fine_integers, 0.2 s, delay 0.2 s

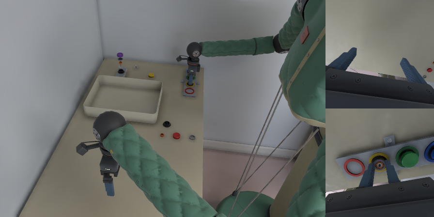R 495 -527 837, 0 0 -100, 0 -100 0, 28. L 716 368 1076, 0 0 -100, 0 -100 0, 110. Base. Camera 543 867 1803, 6 -75 -65, -99 -12 4
49485,-52676,83746,-31410,-39,46,2818,71577,36782,107564,31407,-2,-30,11000,0,0,0

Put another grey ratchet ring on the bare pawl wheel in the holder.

49480,-52633,83612,-31365,-38,-34,3818,71616,36794,107533,31410,-3,-39,11000,0,1,0
